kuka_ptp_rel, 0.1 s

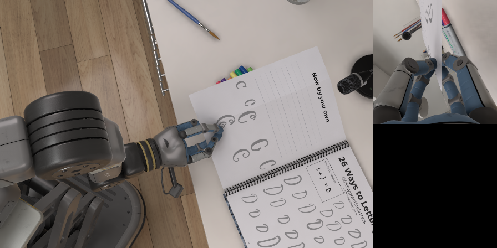R joints 43 82 108 -5 -86 -108, 388 -321 64, 76 -61 -23, 54 79 -28, 0, tips 0 -3 121, 9 0 123, 0 9 123, -9 0 123. Torso joints 253. Camera 205 -365 880, 20 12 -97, 51 -86 0

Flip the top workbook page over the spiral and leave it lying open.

PTP_REL {A1 -1.44, A2 -0.05, A3 -1.41, A4 2.09, A5 2.56, A6 -2.05}
